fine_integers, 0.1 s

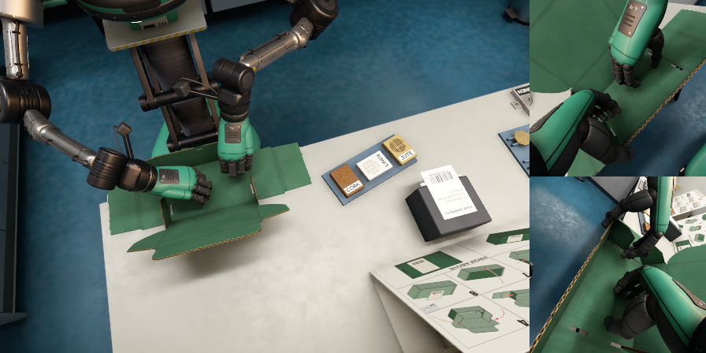R 526 -18 867, 1 0 -100, 11 99 0, 43, tips 15 18 124, 21 76 125, 4 76 125, -13 77 122, -27 78 109. L 477 100 899, -24 -1 -97, -93 30 23, 61, tips 15 -7 125, 21 -83 125, 4 -84 125, -13 -82 122, -28 -83 109. Base. Camera 844 94 1565, -39 10 -92, 29 96 -2
52588,-1789,86750,1791,31275,7,4286,1517,1794,12395,2073,7561,12539,420,7598,12522,-1278,7650,12163,-2747,7772,10944,47724,10021,89908,17358,-23638,-2032,6143,1490,-693,12463,2116,-8319,12536,444,-8352,12522,-1277,-8249,12194,-2767,-8314,10934,0,0,0

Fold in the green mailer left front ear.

52460,-2029,85498,1735,31342,-453,4471,1539,1819,12394,2134,7900,12641,424,7603,12524,-1275,7655,12160,-2740,7790,10943,48090,9824,89785,17306,-23984,-3148,5102,1590,-1493,12463,2115,-8219,12536,444,-8452,12522,-1277,-8449,12194,-2767,-8614,10934,2,1,-1
